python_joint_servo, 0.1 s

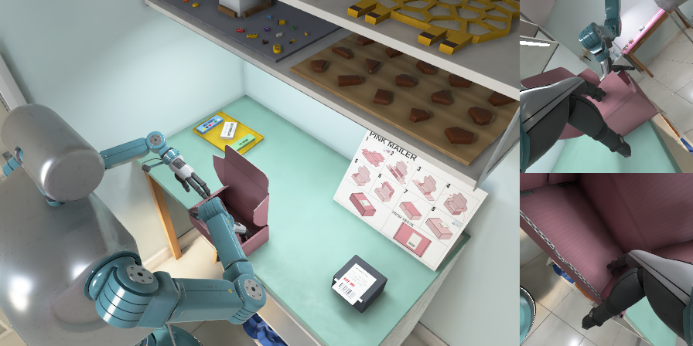R joints 49 20 -71 99 28 -98 62, 411 -85 836, -33 -20 -92, 94 0 -34, 96, tips 15 -11 123, 22 109 123, 3 106 126. L joints 28 37 -27 89 100 -67 -77, 454 158 897, 12 -42 -90, -6 90 -43, 96, tips 15 12 123, 22 -108 123, 4 -106 125. Torso joints 349. Base. Camera 4 -687 1962, 46 51 -73, 73 -69 -3
right.servo_j([0.862, 0.343, -1.246, 1.733, 0.482, -1.714, 1.088])
right.gripper.move(0.096)
right.move_thumb(0.015, -0.011, 0.123)
right.move_index(0.022, 0.109, 0.123)
right.move_middle(0.003, 0.106, 0.126)
left.servo_j([0.484, 0.654, -0.468, 1.553, 1.747, -1.163, -1.344])
left.gripper.move(0.096)
left.move_thumb(0.015, 0.012, 0.123)
left.move_index(0.022, -0.108, 0.123)
left.move_middle(0.004, -0.106, 0.125)
torso.move(0.349)
base.move(0.000, 0.000, 0.000)

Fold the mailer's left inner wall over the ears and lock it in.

right.servo_j([0.859, 0.333, -1.242, 1.691, 0.512, -1.711, 1.069])
right.move_thumb(0.015, -0.012, 0.123)
right.move_index(0.023, 0.107, 0.124)
right.move_middle(0.004, 0.106, 0.126)
left.servo_j([0.591, 0.640, -0.613, 1.633, 1.493, -1.146, -1.179])
left.move_thumb(0.015, 0.012, 0.124)
left.move_index(0.021, -0.109, 0.123)
left.move_middle(0.004, -0.106, 0.126)
